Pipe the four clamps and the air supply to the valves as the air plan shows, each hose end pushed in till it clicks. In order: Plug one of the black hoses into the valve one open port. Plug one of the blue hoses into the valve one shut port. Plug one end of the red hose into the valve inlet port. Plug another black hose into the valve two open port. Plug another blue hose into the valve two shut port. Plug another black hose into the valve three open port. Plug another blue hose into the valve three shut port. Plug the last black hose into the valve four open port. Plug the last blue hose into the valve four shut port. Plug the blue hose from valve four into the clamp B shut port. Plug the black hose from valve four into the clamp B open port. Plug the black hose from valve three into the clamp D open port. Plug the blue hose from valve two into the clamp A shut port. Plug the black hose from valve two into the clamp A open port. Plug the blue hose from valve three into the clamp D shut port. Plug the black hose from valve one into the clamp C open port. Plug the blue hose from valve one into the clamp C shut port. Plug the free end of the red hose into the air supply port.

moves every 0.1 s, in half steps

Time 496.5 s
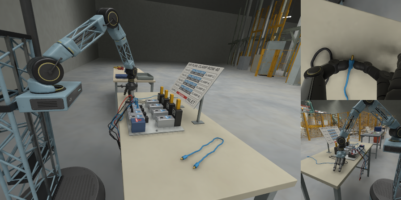C519 R455610572498600504460495592010t500483658i530625657m500515660r470621660e425450506

Rt500501498i500497503m500496497r500502498
Rt500502498i500496504m500495497r500501499
R500500500t500503499i500495504
Ri500497502m500497500
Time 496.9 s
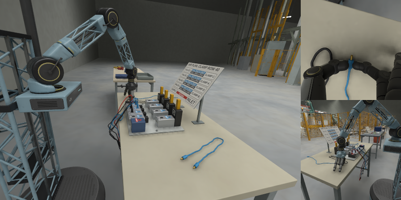C519 R455610572498600504460495592007t500483657i530620661m500513659r470619662e425450506

Ri500499501r500502498
Ri500499501
R500498500i500498502m500497499
R500492500i500499500r500503497
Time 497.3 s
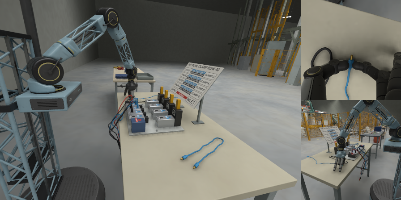C519 R455610572498600504460495592007t500483657i530619662m500513659r470617664e425450506

R500482500
R502468500502502498500t500503499i500499500m500496498
R508450501i500498501m500495498r500504496
R516430505500502496500t500504498i500498502m500494497
